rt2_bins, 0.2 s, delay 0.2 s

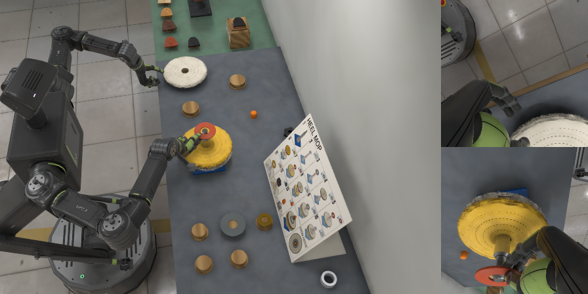R 537 -32 986, 70 70 -13, -27 8 -96, 0, tips 15 40 124, 25 51 126, 6 57 125, -10 43 56, -22 42 51. L 410 446 854, 84 21 -50, 49 12 86, 38, tips 15 -20 124, 23 -73 125, 6 -73 125, -10 -40 66, -21 -39 59. Base. Camera 498 -975 2182, 7 59 -80, 99 -15 -2

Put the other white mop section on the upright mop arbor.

0 128 128 124 128 128 128 255 128 128 128 128 128 128 128 128 128 128 128 128 128 128 128 128 128 128 128 128 128 154 128 128 128 128 128 128 128 128 128 128 128 128 128 128 128 128 128 128
